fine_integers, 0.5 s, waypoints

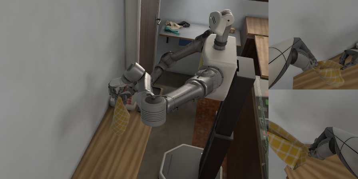R 572 183 220, -30 91 -30, 95 29 -6, 0, tips 17 43 135, 24 55 136, 8 53 136, -12 52 132. L 563 257 422, 1 -2 -100, -100 -9 0, 0, tips 17 -44 135, 18 -58 136, 6 -54 135, -11 -51 131. Base. Camera 178 1222 1371, 21 -72 -66, -96 -29 1
57180,18266,21983,-11977,-15497,-8038,0,1725,4325,13510,2364,5451,13571,783,5296,13644,-1160,5169,13160,56270,25705,42169,23160,-21102,225,0,1747,-4444,13478,1799,-5756,13625,588,-5391,13476,-1146,-5114,13143,0,0,0

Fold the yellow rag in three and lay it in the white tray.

58341,12800,25079,-13370,-18381,-6336,0,2026,7131,12307,2051,3638,12756,608,4350,13080,-1160,5163,13161,55973,26373,41172,23520,-20138,703,0,2004,-6972,12406,2082,-3869,12887,574,-4817,13187,-1146,-5108,13143,-1,2,3
